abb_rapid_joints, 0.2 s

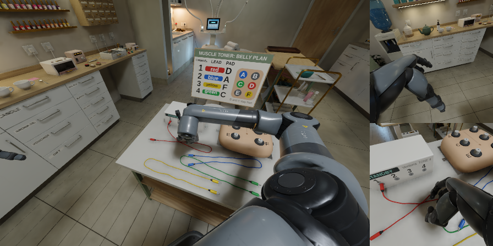R joints 39 72 -46 117 -132 86 -26, 523 -230 80, 47 35 -81, 3 -92 -38, 9, tips 17 28 108, 26 64 109, 6 44 75, -13 40 67. L joints 43 105 -39 111 -112 55 -85, 580 364 266, 40 -27 -88, -64 -77 -6, 71, tips 17 13 122, 29 -105 124, 6 -44 75, -13 -40 67. Torso joints 572. Base. Head -27 42. Camera 125 -38 594, 66 -34 -67, -45 -89 0
T_ROB_R: MoveAbsJ [38.7,71.7,-45.7,117.0,-131.9,85.7,-25.8], vmax, fine, tool0;
T_ROB_R: g_MoveTo 9.3;
T_ROB_R: Set_thumb [17.4,28.3,107.5];
T_ROB_R: Set_index [25.5,64.1,109.3];
T_ROB_R: Set_middle [5.6,44.2,75.4];
T_ROB_R: Set_ring [-13.1,40.2,66.6];
T_ROB_L: MoveAbsJ [43.5,105.1,-38.6,111.4,-111.6,55.4,-85.0], vmax, fine, tool0;
T_ROB_L: g_MoveTo 70.9;
T_ROB_L: Set_thumb [16.8,12.9,121.9];
T_ROB_L: Set_index [29.0,-104.9,123.5];
T_ROB_L: Set_middle [5.6,-44.1,75.0];
T_ROB_L: Set_ring [-13.1,-40.3,67.0];
Set_torso [572.5];
Set_base [0.0,0.0,0.0];
Set_head [-27.0,42.0];

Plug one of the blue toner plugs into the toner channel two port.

T_ROB_R: MoveAbsJ [37.0,76.9,-46.3,123.0,-132.1,82.8,-31.1], vmax, fine, tool0;
T_ROB_R: g_MoveTo 9.4;
T_ROB_R: Set_thumb [17.1,28.0,107.9];
T_ROB_R: Set_index [25.8,64.9,109.4];
T_ROB_R: Set_middle [5.6,44.2,75.2];
T_ROB_R: Set_ring [-13.0,40.2,67.4];
T_ROB_L: g_MoveTo 71.0;
T_ROB_L: Set_thumb [16.8,12.6,122.0];
T_ROB_L: Set_index [29.1,-104.9,123.5];
T_ROB_L: Set_middle [5.6,-44.1,74.9];
T_ROB_L: Set_ring [-12.9,-40.3,66.9];
Set_base [-0.1,0.0,0.0];
Set_head [-26.9,42.0];
